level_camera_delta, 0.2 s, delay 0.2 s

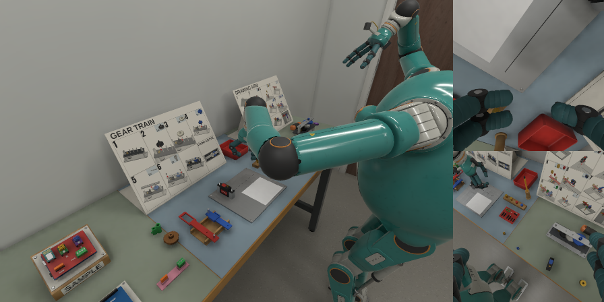R 524 182 996, -63 78 -4, 6 9 99, 126, tips 0 -75 146, 12 74 147, -12 74 147. L 72 490 779, -8 97 24, -99 -10 7, 36, tips 0 31 130, 12 -23 131, -12 -23 131. Base. Camera 589, -1 51 86, 100 2 0

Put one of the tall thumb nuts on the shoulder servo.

R500500500 L524514534493531504491t500493499i500502500m500502500 B500500500
